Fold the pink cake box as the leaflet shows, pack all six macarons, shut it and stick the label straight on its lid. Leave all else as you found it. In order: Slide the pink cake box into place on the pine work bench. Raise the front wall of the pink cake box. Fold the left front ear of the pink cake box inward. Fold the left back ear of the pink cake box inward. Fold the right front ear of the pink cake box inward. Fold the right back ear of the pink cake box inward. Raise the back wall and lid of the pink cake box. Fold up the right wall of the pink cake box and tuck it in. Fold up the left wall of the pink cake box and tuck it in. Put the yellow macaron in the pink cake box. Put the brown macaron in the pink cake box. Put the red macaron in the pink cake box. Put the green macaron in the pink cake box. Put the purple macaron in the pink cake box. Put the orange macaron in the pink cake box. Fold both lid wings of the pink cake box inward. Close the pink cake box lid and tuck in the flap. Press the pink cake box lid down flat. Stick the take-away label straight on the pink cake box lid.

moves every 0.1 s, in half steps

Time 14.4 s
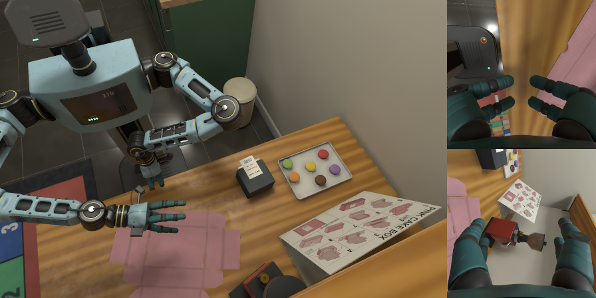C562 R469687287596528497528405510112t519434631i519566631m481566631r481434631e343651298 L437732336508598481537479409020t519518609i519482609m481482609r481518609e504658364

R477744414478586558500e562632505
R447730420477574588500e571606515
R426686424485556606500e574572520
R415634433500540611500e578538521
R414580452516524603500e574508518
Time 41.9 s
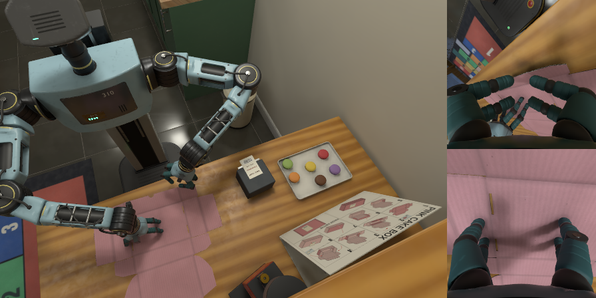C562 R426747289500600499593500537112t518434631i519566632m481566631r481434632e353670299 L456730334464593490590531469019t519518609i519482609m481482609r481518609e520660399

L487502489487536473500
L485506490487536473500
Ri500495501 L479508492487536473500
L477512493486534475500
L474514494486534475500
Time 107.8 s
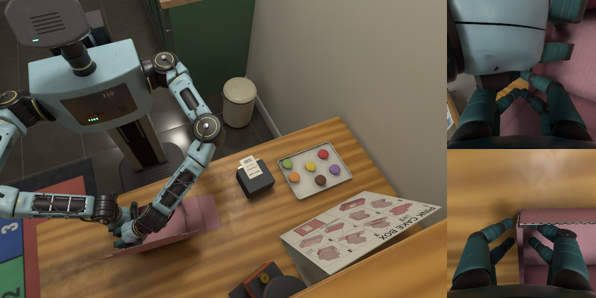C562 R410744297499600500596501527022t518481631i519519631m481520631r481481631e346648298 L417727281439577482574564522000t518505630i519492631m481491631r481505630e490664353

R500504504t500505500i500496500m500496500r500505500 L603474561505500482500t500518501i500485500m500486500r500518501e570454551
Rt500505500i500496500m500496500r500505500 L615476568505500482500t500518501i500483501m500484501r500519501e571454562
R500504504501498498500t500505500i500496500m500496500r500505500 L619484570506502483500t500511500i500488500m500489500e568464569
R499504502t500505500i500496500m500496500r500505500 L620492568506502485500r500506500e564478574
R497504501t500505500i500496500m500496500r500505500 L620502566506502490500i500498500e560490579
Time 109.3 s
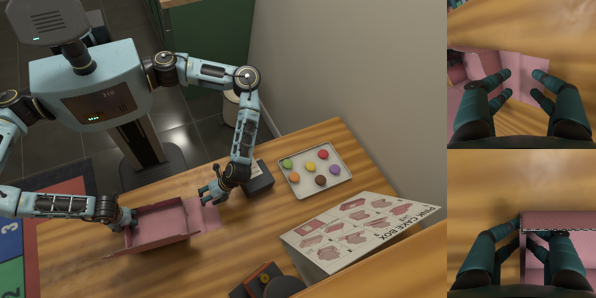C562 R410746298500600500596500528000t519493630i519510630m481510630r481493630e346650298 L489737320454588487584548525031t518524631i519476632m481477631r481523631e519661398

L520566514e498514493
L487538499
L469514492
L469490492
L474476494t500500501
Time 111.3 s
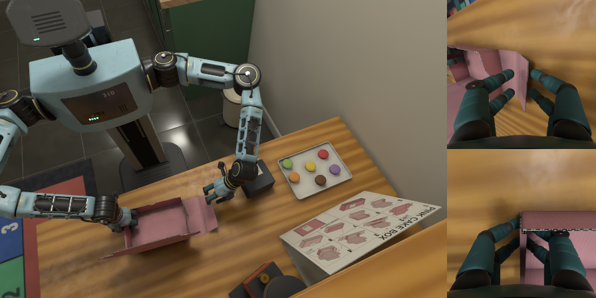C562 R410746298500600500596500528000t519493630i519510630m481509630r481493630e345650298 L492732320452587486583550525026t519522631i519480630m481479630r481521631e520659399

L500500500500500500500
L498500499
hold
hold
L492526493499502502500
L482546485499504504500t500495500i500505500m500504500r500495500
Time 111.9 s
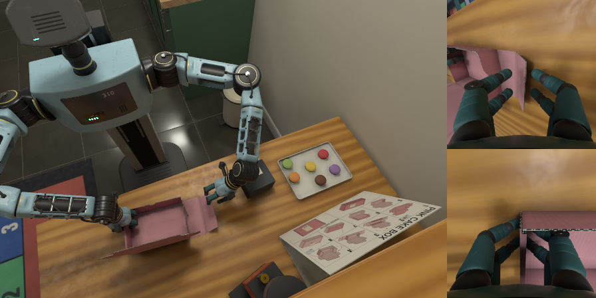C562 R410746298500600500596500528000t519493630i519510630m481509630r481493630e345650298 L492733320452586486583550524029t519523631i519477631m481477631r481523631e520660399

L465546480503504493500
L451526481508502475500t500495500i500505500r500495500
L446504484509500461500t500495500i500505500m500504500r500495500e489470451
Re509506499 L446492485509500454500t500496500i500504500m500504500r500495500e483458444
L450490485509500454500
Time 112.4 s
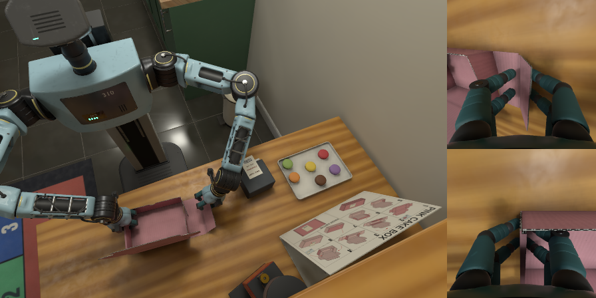C562 R410746298500600500596500528000t519493630i519510630m481509630r481493630e346650298 L483739316467594491591534525015t519516631i519484631m481483631r481516631e517658389

L456494487510500457500t500499500m500501500r500499500
L469496490508500469500t500493497i500512495m500510496r500488495
Lt500486494i500521490m500520491r500479490
Lt500487494m500519491r500480490
Lt500493497i500512495m500510496r500487494
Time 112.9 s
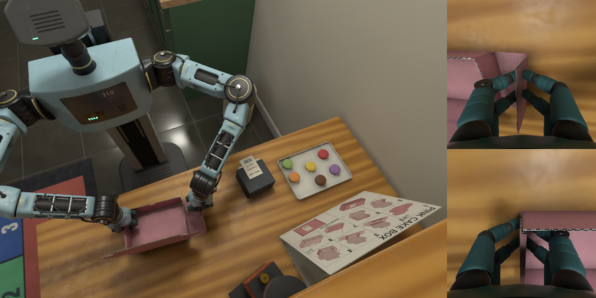C562 R410746298500600500596500528000t519493630i519510630m481509630r481493630e346650298 L478738314487599496596514526000t519508628i519494628m481494627r481508628e514653380

L498500499500500500500t500497499i500506497m500503499r500492497
Lt500499500i500503499m500500501r500496499
Lt500501501i500501500m500498501r500498500
Lt500502501i500499501m500496502r500499500
Lt500502501i500498501m500496501r500501500
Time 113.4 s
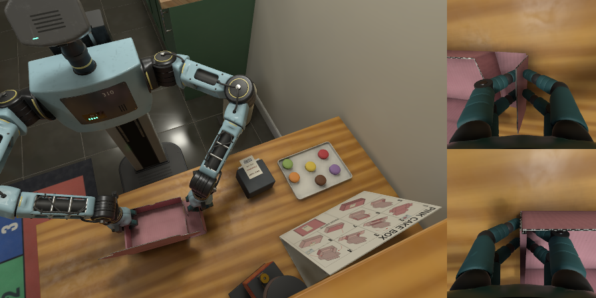C562 R410746298500600500596500528000t519493630i519510630m481509630r481493630e346650298 L478738314487599496596514526001t519510629i519492629m481491629r481509629e514653380

Lt500502501i500498501m500496502r500501501
Lt500499500i500501500m500499500r500499500
Lt500496498i500506497m500506497r500493497
Lt500492497i500511495m500511495r500487494
hold
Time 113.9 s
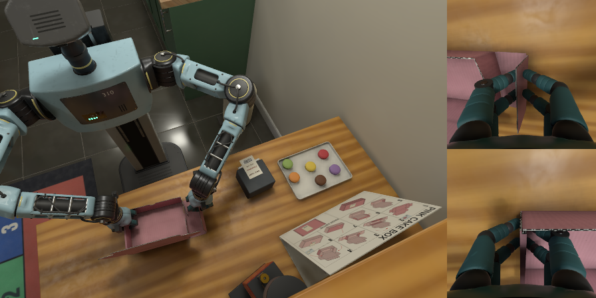C562 R410746298500600500596500528000t519493630i519510630m481509630r481493630e346650298 L478738314487599496596514526000t519509629i519493629m481493628r481508629e514653380

L496492500501500498500t500494498i500510495m500508497
L490468498503500493500
L480446497504500484500
L465436491507500475500m500507497e469452458
L446440485508500469500e452448436
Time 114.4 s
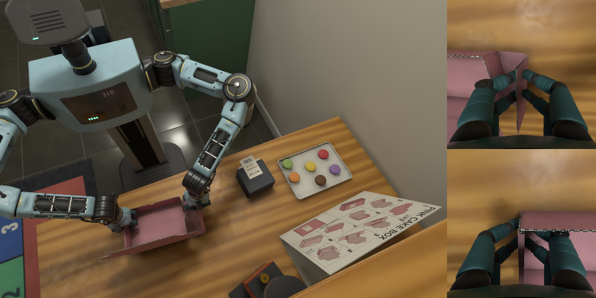C562 R410746298500600500596500528000t519493630i519510630m481509630r481492630e345650298 L476731314494600498596506527000t519508629i519494628m481493628r481508629e512649378

L430450482509500467500
L421462478507500471500
L414478478507500475500
L424490479505500482500
L465498491502502494500
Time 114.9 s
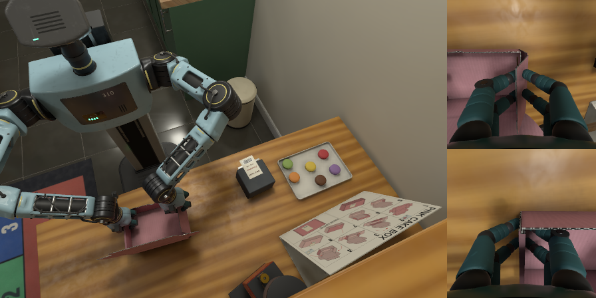C562 R410746298500600500596500528000t519493630i519510630m481509630r481493630e345650298 L461724309515599504595484527000t519508629i519494628m481493628r481508629e498642362

L507500503499502504500
L539500511496500509500
L548502514498500512500t500497499i500507497m500505498r500493498
L554506515497500514500t500499500i500501500m500501500r500499500e542506546
L554506515496500516500t500502500i500498500m500498500r500502500
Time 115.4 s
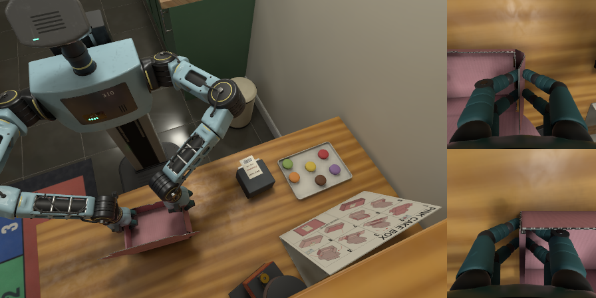C562 R410746298500600500596500528000t519493630i519510630m481509630r481493630e345650298 L466724311510599503596490526000t519508629i519493629m481493628r481508629e504643367

L553488514495500519500t500504500i500496500m500496500r500504500
L549472512495500524500t500507500i500492500m500492500r500507500
L549466512492500531500t500511501i500488501m500488502r500511501
L548472514490500537500t500510501i500489502m500489502r500510501
L553486514489500541500t500507501i500492502m500492502r500507501
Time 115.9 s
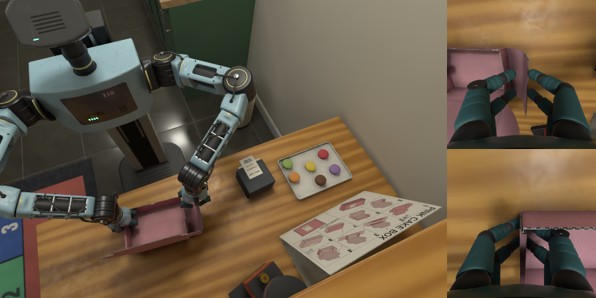C562 R410746298500600500596500528000t519493630i519510630m481509630r481493630e345650298 L477720314490599497596510526021t519519630i519482630m481482629r481519630e514646382

L554502515490500543500i500495501r500504501
L557510513490500543500m500497501
L551518511490500543500t500506501i500493501m500493501r500507501
L538528508488500542500i500494500r500506500
L523538507488500542500e507534526
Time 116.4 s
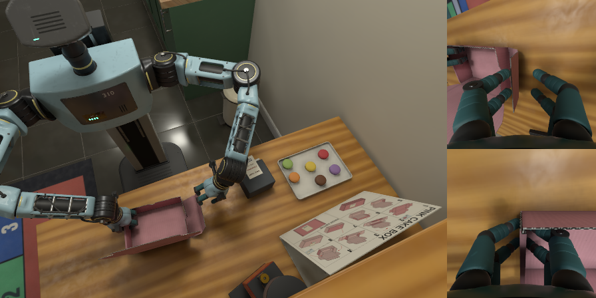C562 R410746298500600500596500528000t519493630i519510630m481509630r481493630e345650298 L487722317459591489587542524036t519526631i519474631m481474631r481526631e519655396

L512546502488500542500
L504550501488498542500t500503500i500497500m500497500r500503500
L500552500488498542500
L496552499488498542500
L491550496488500542500
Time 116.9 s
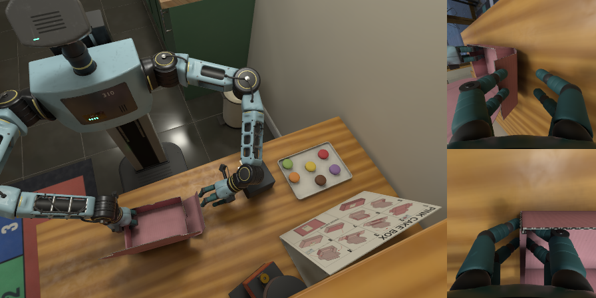C562 R410746298500600500596500528000t519493630i519510630m481509630r481493630e345650298 L488732317433572482569570519043t519530631i519470631m481470631r481529631e519663397

L486544497489500539500
L488530498492498525500
hold
L498504499499498504500
hold
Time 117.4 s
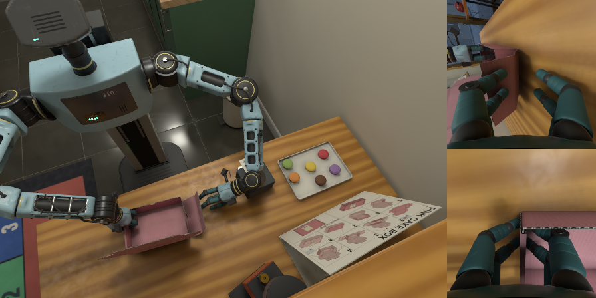C562 R410746298500600500596500528000t519493630i519510630m481509630r481493630e345650298 L486737316421558478556582516044t519530631i519470631m481470631r481530631e518670395

hold
L469496492498500506500
L437492484496502511500t500499500i500501500m500501500r500499500e494526498
L416486478497502514500t500495499i500507499m500507499r500493499e492532499
L414480478499500508500t500490498i500514497m500514497r500486497e494524500
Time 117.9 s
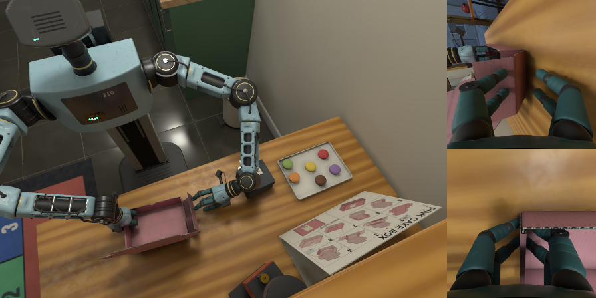C562 R410746298500600500596500528000t519493630i519510630m481509630r481493630e345650298 L478736314418553478551585514041t519529631i519472631m481472631r481528631e517673395

L422476479503500493500t500484496i500523493m500524493r500476493
L434476483505500476500t500479493i500529488m500530488r500471488
L446480485509500465500t500505502i500492503m500492503r500508503
L455486489510500463500m500481506r500517506
L471492493506500472500m500481506
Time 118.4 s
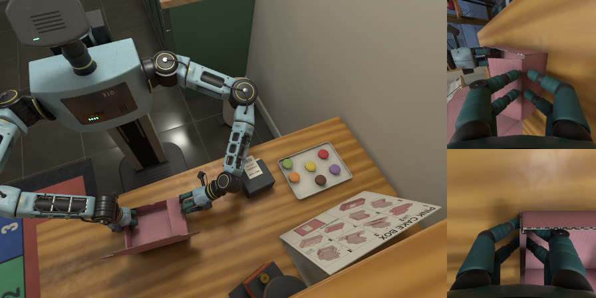C562 R410746298500600500596500528000t519493630i519510630m481509630r481493630e345650298 L465732311428566481564575518020t519520630i519484629m481483629r481516629e517670392

L484496496m500487502
Lm500495501
Li500498500m500499500
Li500498500m500502500
hold
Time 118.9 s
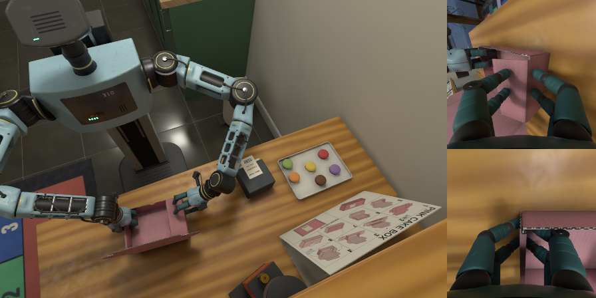C562 R410746298500600500596500528000t519493630i519510630m481509630r481493630e345650298 L463732310432571481568571518034t519525631i519475631m481472632r481524631e517668391

hold
hold
L499500497i500501500m500502499
hold
hold
hold
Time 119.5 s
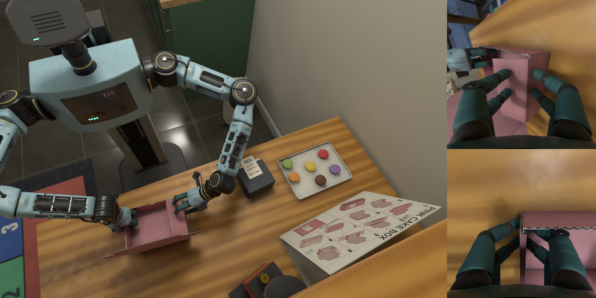C562 R410746298500600500596500528000t519493630i519510630m481509630r481493630e345650298 L463732310432571481568571518034t519525631i519475631m481475631r481525631e517668390

L494506500504500484500t500499500i500501500r500499500
L491510501509500471500t500494498i500508498m500508498r500491498
L489512502511500461500t500493498i500509497e492464465
L488512504510500457500i500509498m500508499r500491498
L488512504511500455500t500496499i500505499
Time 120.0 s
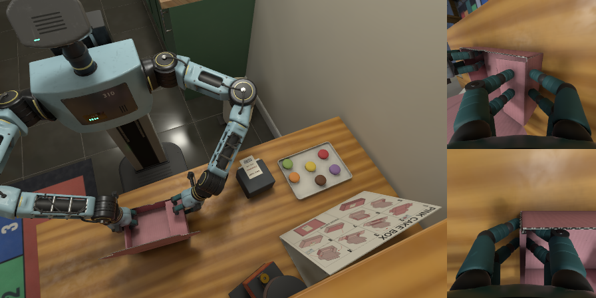C562 R410746298500600500596500528000t519493630i519510630m481509630r481493630e345650298 L462734310449585486582553522021t519519630i519482629m481482630r481519630e516663386

L485514505513500456500
L485518505513500456500t500499500i500501500
L486522503513500456500t500501501i500499501m500499500r500498500
L487524501513500456500t500502501i500497501m500497500r500500501
L487530499513500456500i500496501m500496501r500501500
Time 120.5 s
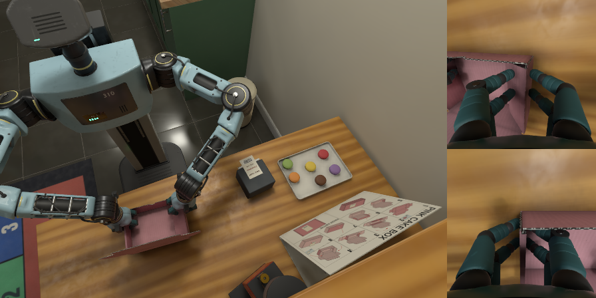C562 R410746298500600500596500528000t519493630i519510630m481509630r481493630e345650298 L461738311479598495594522526023t519520630i519481630m481481630r481520631e511657375

L491532496510500457500t500501500i500496501r500501500
L493534497509500461500t500501500m500497501
L494524498506502474500
L496514499503500486500r500500501
Lt500501500i500499500
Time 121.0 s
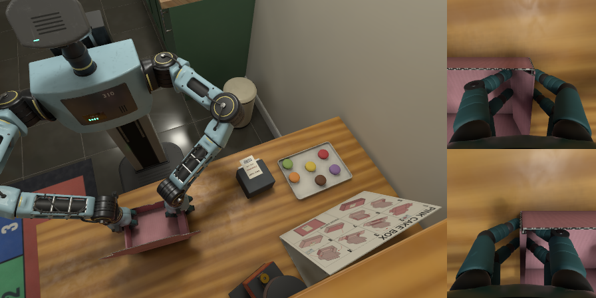C562 R410746298500600500596500528000t519493630i519510630m481509630r481493630e345650298 L460743311500600500596500526028t519522630i519478631m481478631r481522631e504656365

Lm500499500
Lr500500499
Lt500499500i500501500r500499499
Lt500498500i500503500m500503500r500496499
Lt500495499i500507498m500507498r500492498
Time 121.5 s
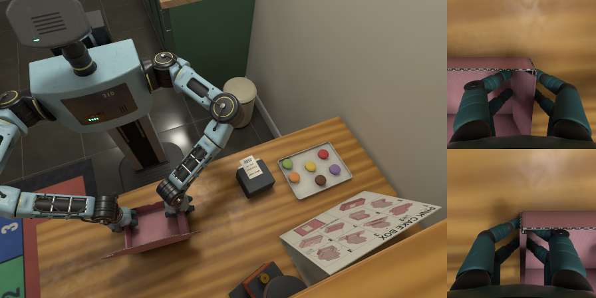C562 R410746298500600500596500528000t519493630i519510630m481509630r481493630e345650298 L460743311500600500596500527028t519522631i519478631m481477631r481522631e504656365

L499500502t500492498i500512497m500512497r500487496
L501500503t500490497i500514495m500514495r500484494
L501500503i500510497m500510497
L499502502t500491498i500508498m500508498r500485495
L499502502501502498500
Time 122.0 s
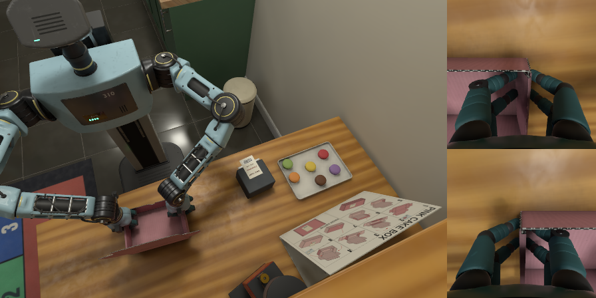C562 R410746298500600500596500528000t519493630i519510630m481509630r481493630e345650298 L461744311501600500596500527012t519516629i519487629m481487629r481516629e504656365

L499500504e497494497
L499500504
L499500504i500507497r500489496
L500502504
hold
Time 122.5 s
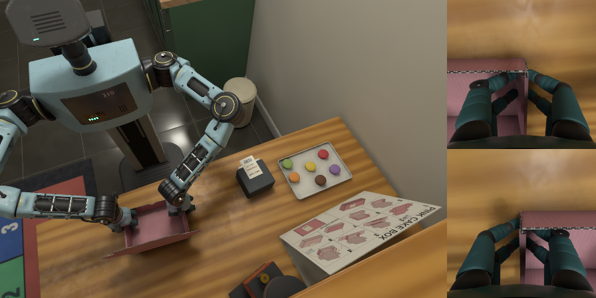C562 R410746298500600500596500528000t519493630i519510630m481509630r481493630e345650298 L462744312501600500597499526010t519513629i519487629m481488629r481513629e504655365

L503500503501500498500
L503500503t500497499
Li500508497m500506497r500491497
Lr500493497
hold
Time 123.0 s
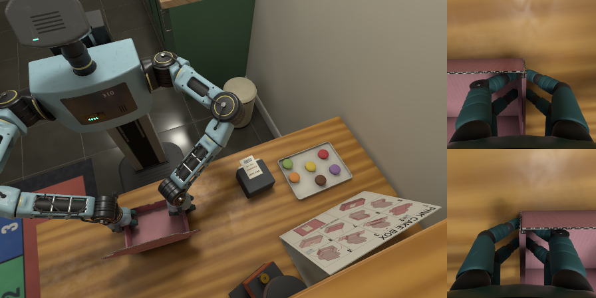C562 R410746298500600500596500528000t519493630i519510630m481510630r481493630e345650298 L462744312502600500597498526008t519511628i519487629m481488628r481512628e504655365

hold
hold
hold
R500500500500500500500 Lr500494498
hold
hold
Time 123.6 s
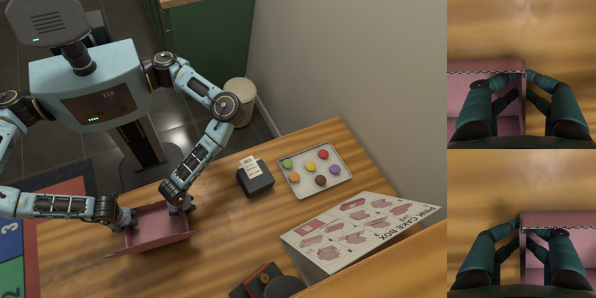C562 R410746298500600500596499528001t519493630i519510630m481510630r481493630e345650298 L462744312502600501597498526007t519511628i519488629m481488628r481512628e504655365

hold
Lm500505498
R499498502
hold
hold
hold
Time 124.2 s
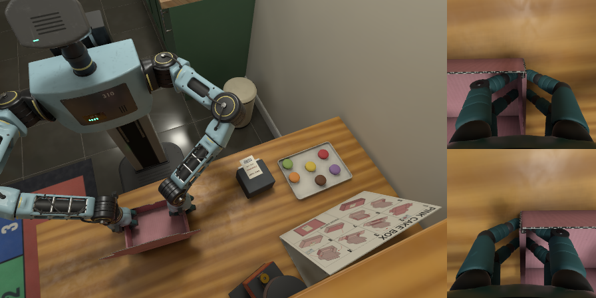C562 R410746298500600500596500528001t519493630i519510630m481510630r481493630e345650298 L463744312502600500597498526007t519511628i519488629m481488628r481512628e504655365

Rt500510496i500485493m500486493r500514493 Lt500497498i500510495m500507497r500491496
Rt500504499i500494498m500495498r500506498 Lt500493496i500516492m500513494r500485493
Rt500499500i500501500m500501500r500499500 Lm500514494
R499500502t500497500i500503500m500503500r500497500 Lt500494498
Rt500496499i500505500m500505500r500496499 Li500512494m500509496
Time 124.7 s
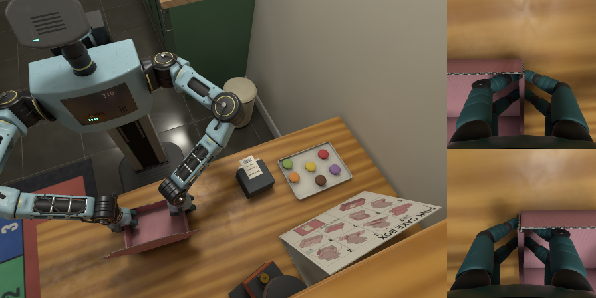C562 R410746298500600500596500528006t519490631i519512630m481512630r481490631e345650298 L463744312502600500596498526001t519509627i519491627m481492627r481509627e504655366

Rt500485499i500514500m500514500r500486499
Rt500483500i500512501m500512501r500484500 Lm500510495
Rt500489501i500508501m500508501r500489501
Rt500497501r500496501 Lm500511494r500489495
Rt500501500i500501500m500501500
hold
R497496501t500501500
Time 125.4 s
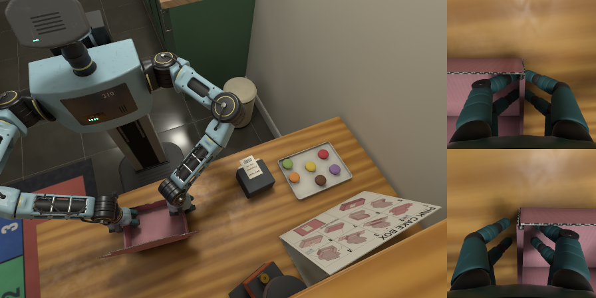C562 R410746298500600500596500528032t519475631i519524631m481524631r481476631e345650298 L462744312502600501597498526001t519509627i519491627m481491628r481509627e504655365

R497486503
R497452503
R497414501
R499386502e474446511
R504378500501500498500t500505500i500495500m500495500r500505500e475444514
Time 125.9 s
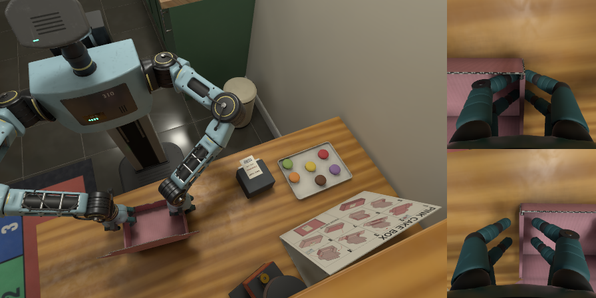C562 R410734298501600500596499528032t519476631i519524631m481524631r481476631e341644299 L462744312502600501597498526001t519509627i519491627m481491628r481509627e504655365

R528402494504500489500
R558434484508500475500t500505500i500495500m500495500r500505500
R580466477511500466500t500505500i500495500m500495500r500505500
R590484473511500459500t500505500i500495500m500495500r500505500 Li500512493
R594494474512500458500t500505500i500495500m500495500r500505500
